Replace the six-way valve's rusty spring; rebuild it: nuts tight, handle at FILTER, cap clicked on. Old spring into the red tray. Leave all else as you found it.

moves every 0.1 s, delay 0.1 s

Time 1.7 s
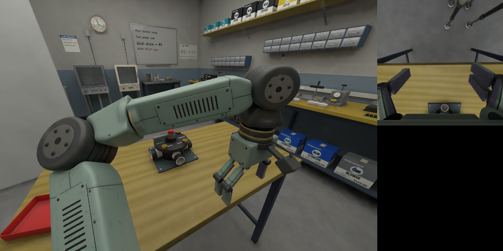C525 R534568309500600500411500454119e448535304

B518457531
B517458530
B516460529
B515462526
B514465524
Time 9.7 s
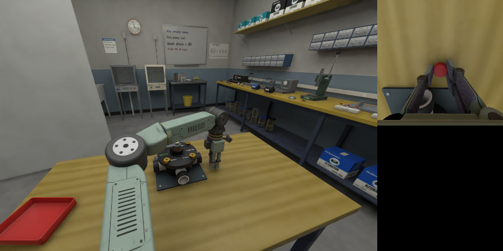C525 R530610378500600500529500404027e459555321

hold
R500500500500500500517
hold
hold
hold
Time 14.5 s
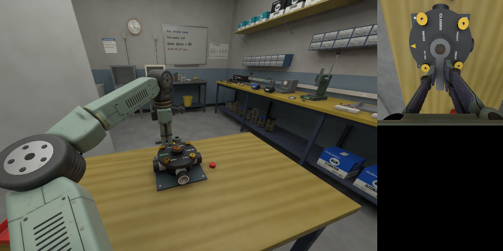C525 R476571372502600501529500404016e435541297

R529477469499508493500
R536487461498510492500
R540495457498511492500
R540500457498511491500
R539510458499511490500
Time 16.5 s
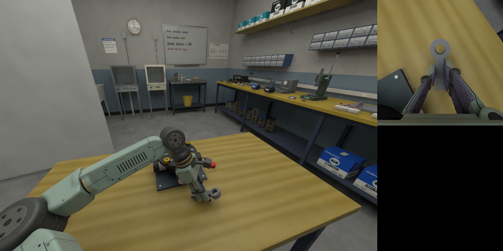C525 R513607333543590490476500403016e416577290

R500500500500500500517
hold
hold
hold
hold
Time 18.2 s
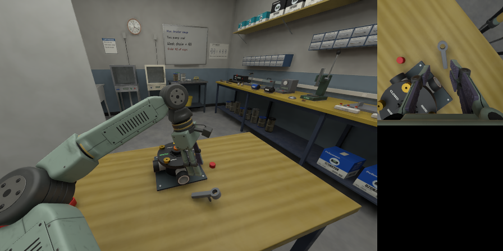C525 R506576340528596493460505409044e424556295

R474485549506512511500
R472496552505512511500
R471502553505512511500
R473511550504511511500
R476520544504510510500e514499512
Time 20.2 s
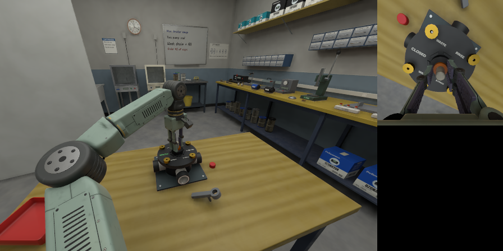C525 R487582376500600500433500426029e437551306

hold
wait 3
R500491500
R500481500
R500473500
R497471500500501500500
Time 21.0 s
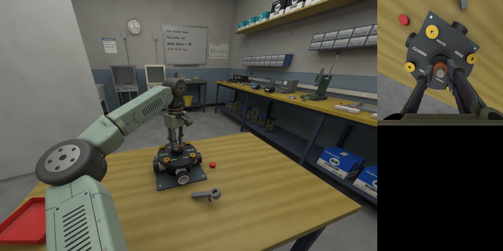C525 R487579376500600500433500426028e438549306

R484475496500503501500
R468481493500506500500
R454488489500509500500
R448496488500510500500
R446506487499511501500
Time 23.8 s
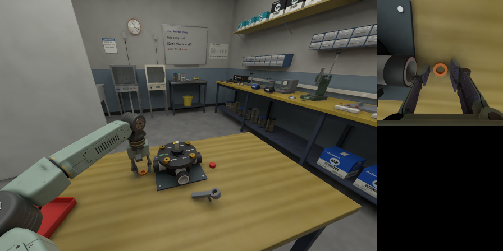C525 R446610366500600500406500466045e414564283

R500484500500500500494
R501468501500502500500
R503455501500505500500
R507446503500507500500
R511445505500507500500
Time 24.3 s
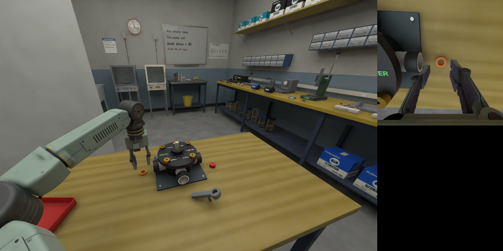C525 R447596366500600500405500470044e416559284

R517447509500507500500
R523451511500508500500
R533457515500508500500
R540466519500508500500
R546479523500508501500
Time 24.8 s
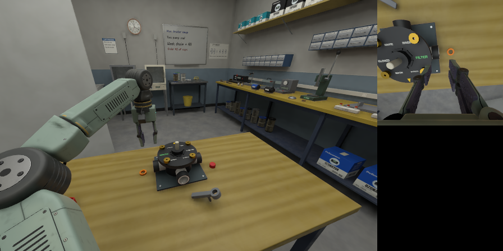C525 R457572371501600500402501482039e428546293

R550489525500508501500
R551498525500508500500
R551504524500508500500
R551512524501508500500
R547520522501507500500
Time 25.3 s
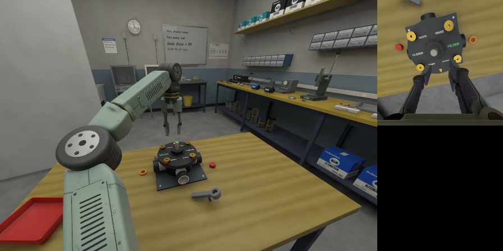C525 R485567385500600499400500498039e447543309

R536531518501506500500
R525540513501505500500
R513536507500503499500
R504525502500502499500
R500515500
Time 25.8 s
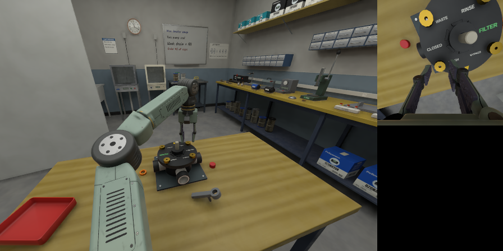C525 R499583392500600499400500506039e456550318

R499509499
hold
hold
R500500500
R500500500500499500476
hold
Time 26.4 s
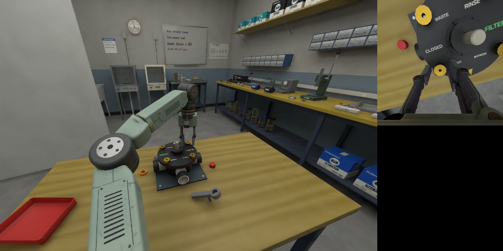C525 R499587391500600500400500507039e454553318

R500500500500500500500
hold
hold
hold
hold
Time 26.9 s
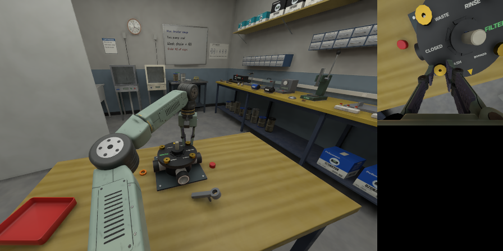C525 R499587391500600500400500507024e454553318

hold
hold
hold
R500500500500494500500
R500500499500486500500
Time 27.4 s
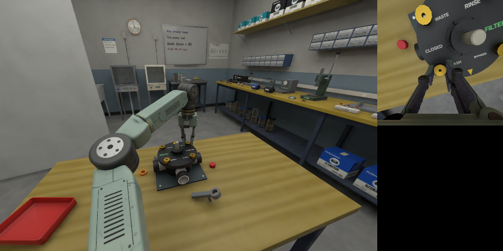C525 R499587391500600500400500506024e454553318

R500500499500468500500
R500500499500452500500
R501500499500443500500
R501500500500441500500
R501500500500442500500e502490496
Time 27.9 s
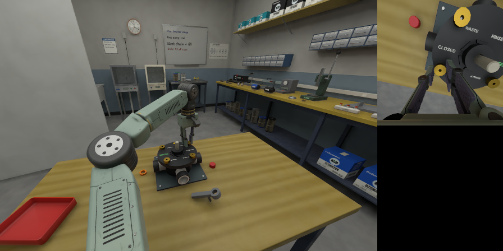C525 R499587391500600500420500440024e454551317

R501500500500441500500
R501500500500440500500
R501500500500441500500
R501500500500441500500
R501500501500441500500
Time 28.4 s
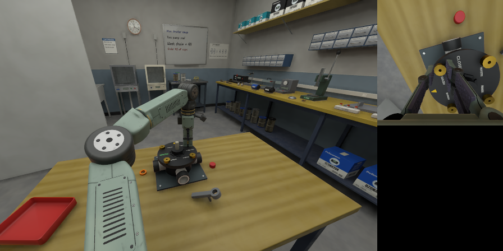C525 R499587391500600500511500401024e455546315

R500500501500441500500
R500500501500442500500e500500500
R500500501501441500500
R500500501501440500500e499501500
R500500501501442500500e499501500
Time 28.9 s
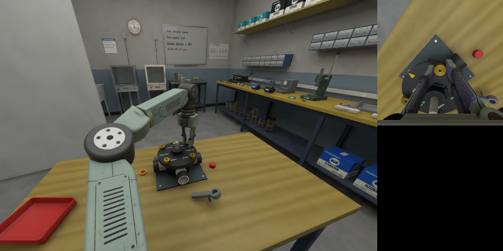C525 R499587391500600500587500451024e455544314

R500500501500442500500
R500500501500441500500e500501501
R499500501500441500500
R499500501500441500500e500498499
R499500501500441501500e499502500
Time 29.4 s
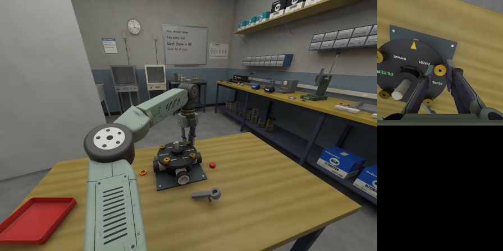C525 R499587391501600499587500550024e455544314

R499500500500440501500
R499500500500441501500
R499500500500441501500e500501500
R499500500500443501500
R499500500500450500500
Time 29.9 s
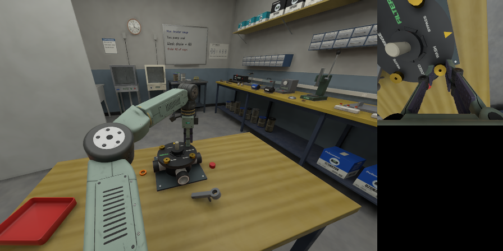C525 R499587391500600500491500600024e455543314

R499500500500461500500
R499500499500478500500
hold
hold
hold
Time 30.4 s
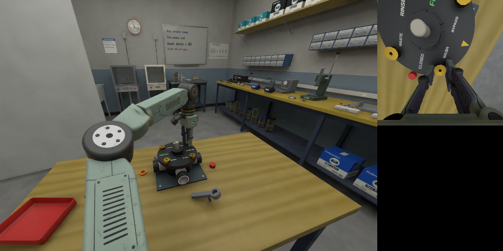C525 R499587391501600501447500585024e455542313

R500500500500500500500
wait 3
R499500499499506500511
R499500499499514500500
R499500499500531500500
R500500500500547500500
R500500500500555501500
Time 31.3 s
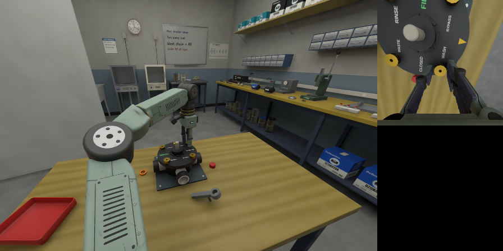C525 R499587391501600500466500594035e455543314

R500500500500557500500
R500500500500557500500
R499500500500557500500
R500501500500557500500
R500500500500557500500
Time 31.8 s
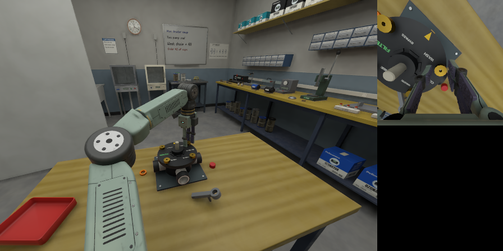C525 R499587391500600500552500585035e454547316

R500500500500557500500
R500500501500558500500
R500500500500558500500
R500500500500557500500
R500500500500556500500
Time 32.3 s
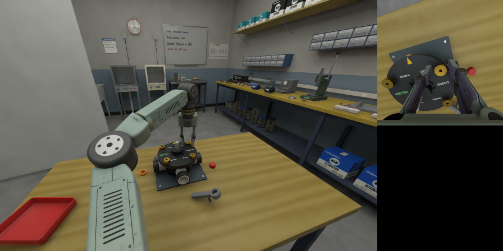C525 R499587391500600500600500490035e454551317

R500500501500557500500
R500500500500558500500
R500500500500556500500
R500500500500556500500
R501500500500557500500
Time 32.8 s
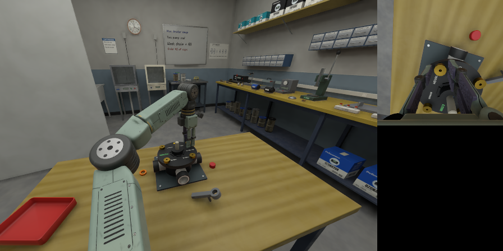C525 R499587391500600500546500411035e454554318

R501500500500558500500
R500501500500556500500
R500500500500558500500e500497499
R500500500500558500500
R500499500500557500500
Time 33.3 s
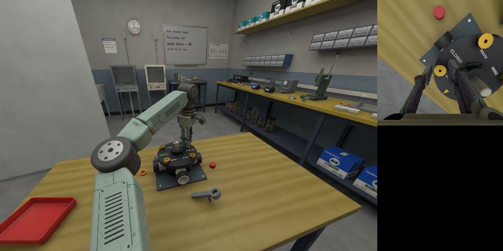C525 R499587391500600500449500414035e454555319

R500501500500556500500
R500501500500557500500
R501500500500557500500
R500499500500548500500
R500500500500537500484
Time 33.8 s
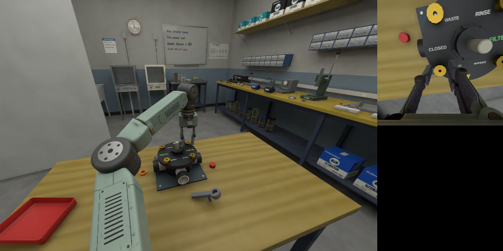C525 R499587391500600500400500498035e454557319

R500500499500517500500
R500500500500495500500
R500500500500470500500
R500500500500452500500
R500500500500443500500
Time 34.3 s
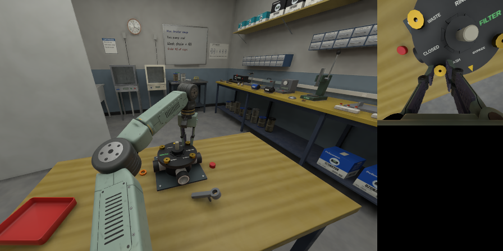C525 R499587391500600500401500513024e453557319

R500500500500441500494
R500500501500443500500
R500500501500443500500
R500500501500442500500
R500500501500442500500
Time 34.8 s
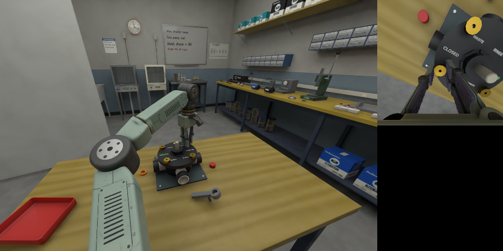C525 R499587391500600500437500422024e454554318

R499500501500442500500
R499500500500441500500
R499500500500442500500
R499500500500441500500
R499500500500441500500
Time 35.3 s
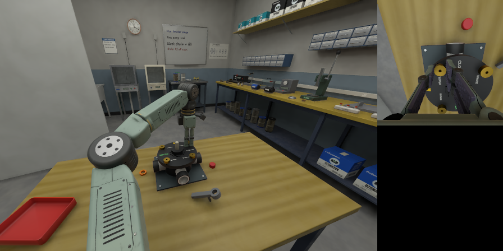C525 R499586391500600500533500406024e454551317

R499500500500441500500
R499500500500442500500
R499500500500442500500
R499500500500442500500
R499500500500441500500
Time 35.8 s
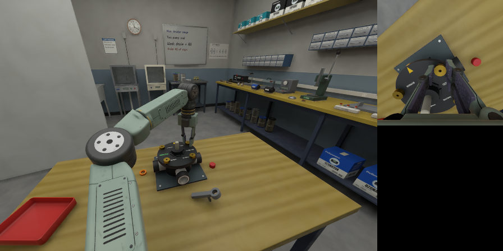C525 R499586391500600500598500480024e454547316

R499500499500442500500
R499500499500442500500
R499500499500442500500e499497498
R500500499500441500500e498501500
R500500499500442500500
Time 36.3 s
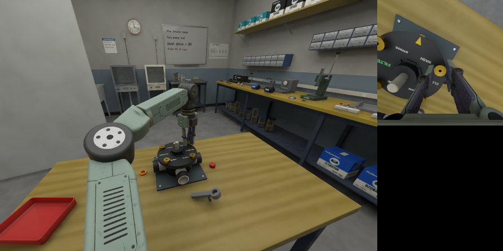C525 R499586391500600500574500567024e455544314

R500500499500442500500e499502500
R500500499500442500500
R500500499500443500500
R500500499500450500500
R500500500500462500500
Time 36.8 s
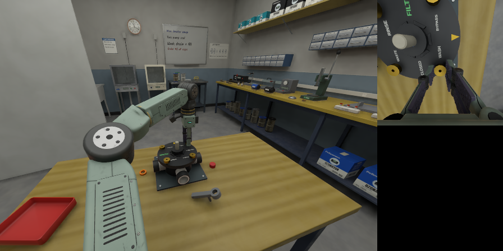C525 R499586391500600500471500596024e455543314

R500500500500478500500
R500500500500491500500
hold
hold
R500500500500506500511
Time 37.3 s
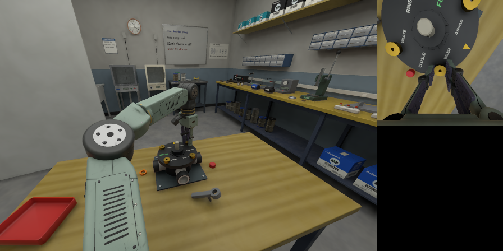C525 R499586391500600500439500579024e456541313

R500500500500515500500
R500500500500532500500
R500500500500547500500
R500500500500555500500
R500500499500557500500
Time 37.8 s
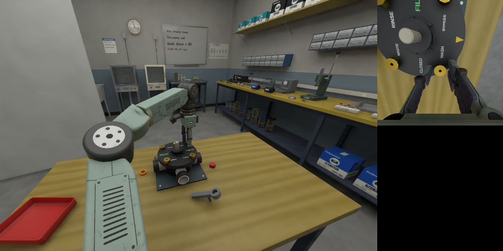C525 R499586391500600500467500594035e455543314

R500500500500557500500
R500500500500557500500
R500500500500558500500
R500500500500558500500
R500500500501558500500
